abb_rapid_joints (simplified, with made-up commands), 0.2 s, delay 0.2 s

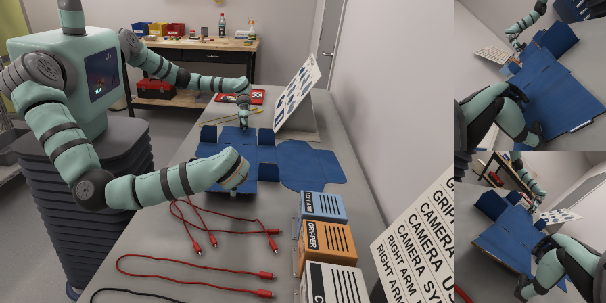R joints 41 35 -11 76 115 -100 -33, 535 -201 55, 4 21 -98, 16 96 22, 27, tips 13 12 91, 14 65 92, 5 36 62. L joints 35 46 -21 75 121 -83 -46, 518 253 6, 6 -21 -98, -25 94 -22, 25, tips 13 -13 90, 13 -65 92, 5 -36 62. Torso joints 270. Base. Camera 584 -822 532, -11 86 -50, 99 13 1
T_ROB_R: MoveAbsJ [40.7,34.6,-11.1,75.9,115.0,-100.4,-32.6], v10, fine, tool0;
T_ROB_R: g_MoveTo 26.7;
T_ROB_R: Set_thumb [12.6,11.5,90.9];
T_ROB_R: Set_index [13.7,65.2,91.7];
T_ROB_R: Set_middle [5.4,36.4,62.1];
T_ROB_L: MoveAbsJ [34.9,45.8,-21.4,74.8,121.2,-83.3,-45.8], v10, fine, tool0;
T_ROB_L: g_MoveTo 25.0;
T_ROB_L: Set_thumb [12.7,-13.1,90.4];
T_ROB_L: Set_index [13.4,-65.1,91.7];
T_ROB_L: Set_middle [5.3,-36.3,61.9];
Set_torso [270.5];
Set_base [0.0,0.0,0.0];

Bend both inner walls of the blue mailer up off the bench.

T_ROB_R: MoveAbsJ [41.8,32.1,-13.5,78.4,111.8,-97.7,-29.3], v150, fine, tool0;
T_ROB_R: g_MoveTo 24.4;
T_ROB_R: Set_thumb [14.6,14.0,89.6];
T_ROB_R: Set_middle [5.5,36.4,62.2];
T_ROB_L: MoveAbsJ [34.9,45.4,-21.3,74.1,121.4,-83.3,-46.5], v20, fine, tool0;
T_ROB_L: g_MoveTo 25.2;
T_ROB_L: Set_thumb [14.6,-13.1,91.4];
T_ROB_L: Set_index [13.4,-65.2,91.7];
T_ROB_L: Set_middle [5.3,-36.3,62.0];
